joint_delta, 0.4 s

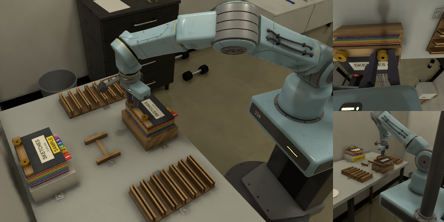R joints -8 60 -52 88 33 70 82, 601 -209 878, 0 0 -100, 36 -93 0, 20. Torso joints 520. Base. Camera 806 508 1507, -32 -67 -67, -92 39 5

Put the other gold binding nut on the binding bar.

R446565371522583601907480 B500500500
